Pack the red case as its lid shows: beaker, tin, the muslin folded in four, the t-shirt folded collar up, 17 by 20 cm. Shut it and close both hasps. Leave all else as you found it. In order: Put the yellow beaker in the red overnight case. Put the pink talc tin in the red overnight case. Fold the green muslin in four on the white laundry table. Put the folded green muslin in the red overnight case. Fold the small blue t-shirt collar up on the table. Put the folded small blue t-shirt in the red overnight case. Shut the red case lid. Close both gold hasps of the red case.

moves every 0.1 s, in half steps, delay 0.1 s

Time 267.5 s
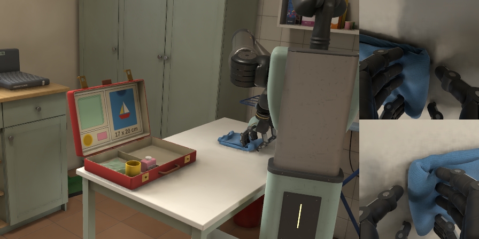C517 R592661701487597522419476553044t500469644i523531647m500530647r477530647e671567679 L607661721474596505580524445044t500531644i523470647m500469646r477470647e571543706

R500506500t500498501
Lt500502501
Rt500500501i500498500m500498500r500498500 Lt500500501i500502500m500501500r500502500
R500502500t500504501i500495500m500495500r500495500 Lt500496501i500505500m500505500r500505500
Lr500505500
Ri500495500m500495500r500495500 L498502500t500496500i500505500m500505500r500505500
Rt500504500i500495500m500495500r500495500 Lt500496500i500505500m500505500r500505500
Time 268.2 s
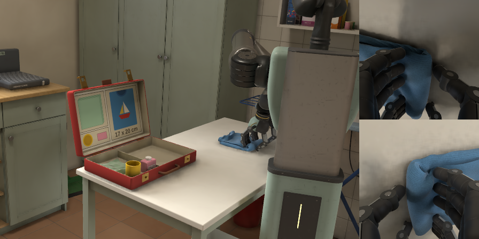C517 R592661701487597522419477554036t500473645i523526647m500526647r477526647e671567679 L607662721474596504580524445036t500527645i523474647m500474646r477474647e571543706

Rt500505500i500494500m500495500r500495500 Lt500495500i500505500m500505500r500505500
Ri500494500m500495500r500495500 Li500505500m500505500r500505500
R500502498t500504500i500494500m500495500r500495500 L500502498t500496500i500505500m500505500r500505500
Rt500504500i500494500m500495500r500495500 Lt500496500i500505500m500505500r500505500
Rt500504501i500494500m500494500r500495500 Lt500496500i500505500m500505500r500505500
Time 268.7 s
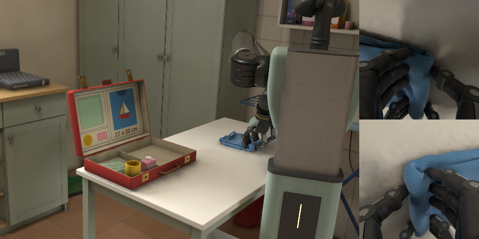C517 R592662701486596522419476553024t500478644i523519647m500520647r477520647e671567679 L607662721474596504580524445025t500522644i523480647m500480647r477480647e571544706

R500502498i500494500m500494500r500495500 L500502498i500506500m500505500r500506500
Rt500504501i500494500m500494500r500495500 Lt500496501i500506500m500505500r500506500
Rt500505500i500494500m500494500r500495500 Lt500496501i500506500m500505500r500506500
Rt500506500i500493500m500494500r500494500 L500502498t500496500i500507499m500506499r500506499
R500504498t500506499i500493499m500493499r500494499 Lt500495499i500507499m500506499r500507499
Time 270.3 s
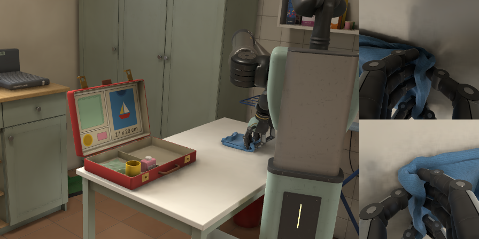C517 R592661701486596523419475553006t500487645i523505647m500511647r477506647e671568679 L607662721473596505580525445008t500515645i523492646m500490647r477494647e571543706

hold
Li500507498
hold
hold
hold
Lr500508497
hold
Li500506497
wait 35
R502496498500500498500 L503496496
R502490498503500496500 L503488496502500498500
R502482498e496480501 L503480496
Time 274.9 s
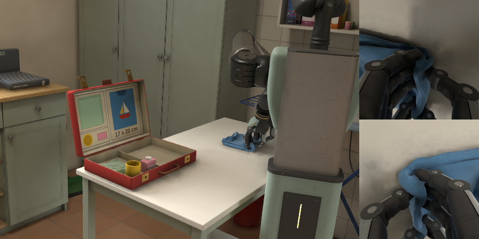C517 R592661701487596523419476553006t500488645i523503646m500511647r477504646e670567679 L607661721473596505580525445007t500514645i523494646m500490647r477495647e570543706

R501474496 L501472496t500490496i500504499m500508497r500506498
R501466496r500495498 L501466496t500494498i500502500m500506498r500504499
R500462498 L500460498t500495498i500501500m500505498r500503499
R500464500 L500464498
R500470500 L500470498t500494498
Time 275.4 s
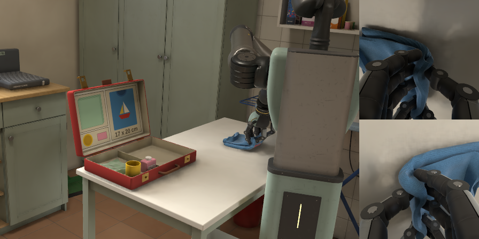C517 R592653701487596524419476553006t500488645i523502646m500511647r477503646e671561679 L607653721474596506580525445008t500515645i523494646m500490647r477495647e568537705

R500478498 L500478498
R500484498 L500484498
R502490498
L501496496
hold
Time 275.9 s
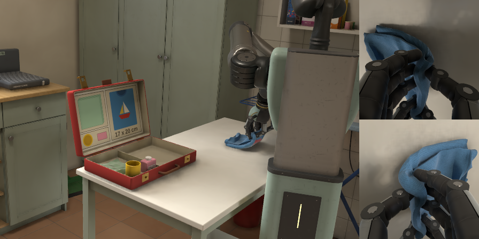C517 R592649702488596524419476553005t500488645i523502646m500511647r477502646e671559679 L606649721474596506580525445008t500515645i523494646m500490647r477495647e567535704

hold
hold
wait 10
R501496496e500498500 L502496498e506494499
R501488496e500490500 L502488498e506486499
R500476498e500478500 L500474498e504476501
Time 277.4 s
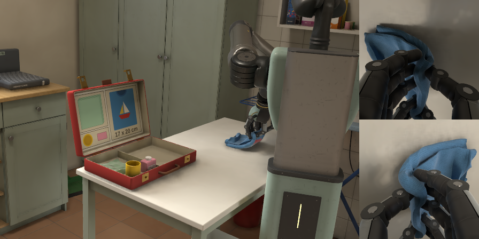C517 R592648701488596524419476553005t500488645i523502646m500511647r477502646e671558679 L606648721474596506580525445008t500515645i523494646m500490647r477495647e567533704

R500462498e500466500 L500462498e502468502
R501452496e502458500 L500454498e500460500
R501448496e502456500 L500448498e500456498
R502452498e502460500 L501452496e500458500
R500454498e502458500 L502452498e502458500
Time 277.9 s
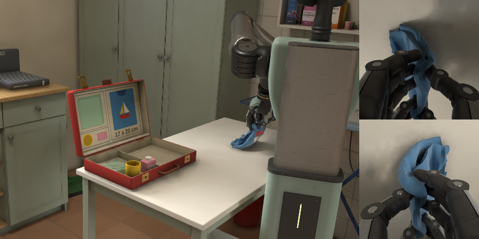C517 R592636701488596524419476553005t500488645i523502646m500511647r477502646e671547679 L606636721474596506580525445008t500515645i523494646m500490647r477495647e567522703

R500460498e500460500 L502460498e504462501
R500458498e500462500 L502458498e502464500
R501460496e502464500 L500460498e502466500
R501462496e502466500 L500462498e502466500
R503464496e502466500 L501464496e504468503
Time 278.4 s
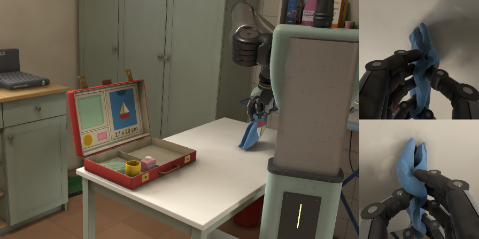C517 R592625701488596524419476553005t500488645i523502646m500511647r477502646e671536679 L606625721474596506580525445008t500515645i523494646m500490647r477495647e567511703

R502460498e502462500 L503460496e504462503
R500454498e502456500 L502454498e502458500
R501456496e500460500 L500456498e502460500
R501456496e502460500 L501456496e502462500
R501458496e502460500 L500458498e502462500
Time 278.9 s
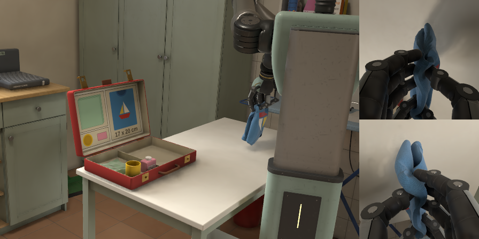C517 R592614701488596524419476553005t500488645i523502646m500511647r477502646e671525679 L606614721474596506580525445008t500515645i523494646m500490647r477495647e567500703

R500464498e500464500 L502464498e504466503
R502476498e500472500 L502476498e506474503
R502488498 L503488496
R503496496 L501496496
hold
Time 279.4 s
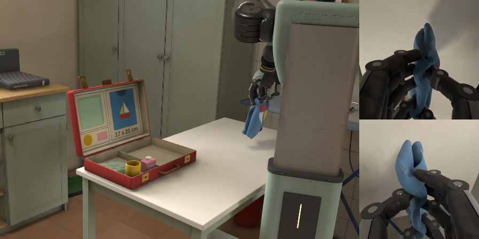C517 R592609701488596524419476553005t500488645i523502646m500511647r477502646e671519679 L606609721474596506580525445008t500515645i523494646m500490647r477495647e568494704

hold
hold
hold
hold
hold
R505496497498496500500 L502496498500496500500
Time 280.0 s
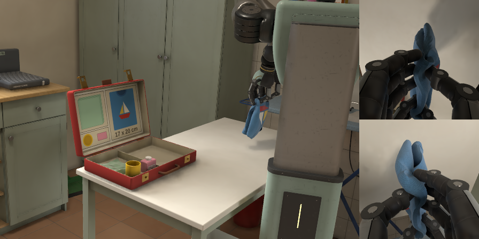C517 R592609701488596524419476553005t500488645i523502646m500511647r477502646e671519679 L606609721474596506580525445008t500515645i523494646m500490647r477495647e567494704

R507492497498492500500 L502492500498492500500
R511488496498488498500 L504490503498488498500
R515488495498484498500 L503488505499484496500
R517486495497480495500 L503484505499480496500
R521484496497476495500 L503482507499476496500
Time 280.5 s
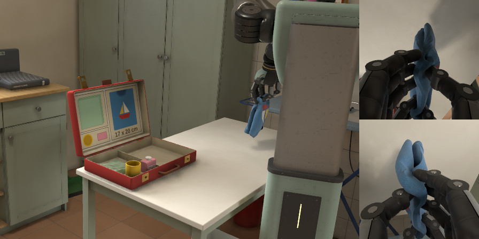C517 R595607701487597520412479543005t500488645i523502646m500511647r477502645e674517679 L607607722476597501587522455008t500515645i523494646m500490647r477495647e565494704

R523482496497476495500 L505484507499474496500
R523484496497476495500 L505484505497474495500
R525486499499476496500 L505486505497474495500
R525488497499474496500 L503488505499474496500
R525488497499474494500 L504490503499476496500
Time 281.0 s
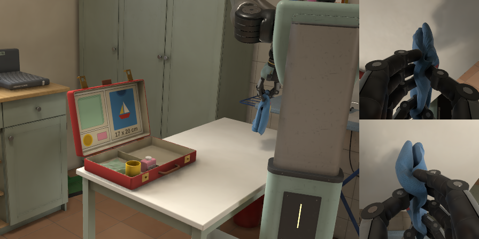C517 R601603701487598515404484521005t500488644i523502646m500511647r477502645e680513678 L608603724481598493596517477008t500515645i523494646m500490647r477495647e562495704

R525490497499474494500 L506490503499474494500
R527492499499476496500 L506490503501474494500
R528492501499476496500 L506492503501474496500m500505498
R528492501499476494500 L506492503499474496500
R531492500499474494500 L507492503499474496500
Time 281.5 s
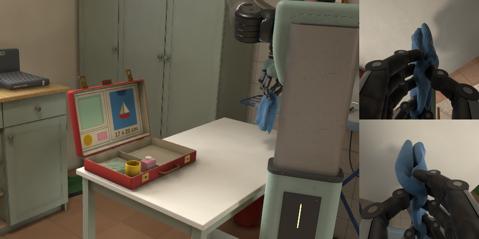C517 R608601702489599512401489498005t500489644i523501646m500511647r477502645e685509678 L609601726488599489599513501008t500515645i523495646m500490647r477495647e557497704

R528494501499474496500 L508492501501474496500
R528494501499476496500e519484495 L508494500501474494500
R530494502501476494500 L506494499501474494500
R530494502501474494500 L506494499501474496500
R528494501501474496500 L506494499501476496500
